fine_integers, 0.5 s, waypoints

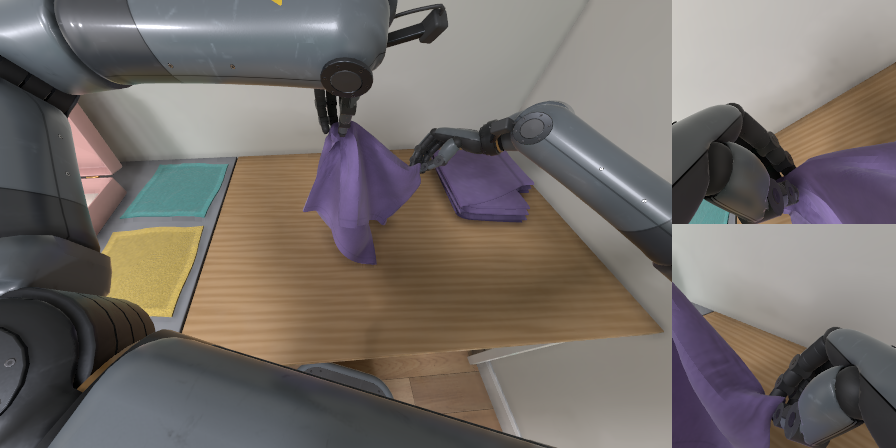R 590 -67 181, -25 50 -83, 83 55 9, 0, tips 16 44 121, 24 57 124, 6 52 122, -13 51 121. L 504 101 308, 0 -1 -100, -89 -46 0, 2, tips 16 -39 123, 24 -57 125, 6 -58 126, -13 -50 121. Base. Head 14 52. Camera 123 18 519, 60 15 -79, 24 -97 0
58960,-6737,18103,-12077,-23290,-4770,0,1648,4378,12084,2439,5694,12430,560,5234,12240,-1295,5138,12110,50408,10108,30777,26796,-16301,68,181,1578,-3944,12268,2438,-5708,12525,560,-5842,12574,-1282,-4994,12108,0,0,0,2437,9086

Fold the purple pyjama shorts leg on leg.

63036,-7613,23730,-13325,-25485,-2814,0,1889,5542,11594,2340,4648,12015,560,5118,12179,-1307,5165,12111,53348,11620,30902,26801,-16303,111,0,2175,-7437,10314,2240,-3316,11386,560,-4374,11854,-1288,-4866,12055,0,0,-2,2453,9086
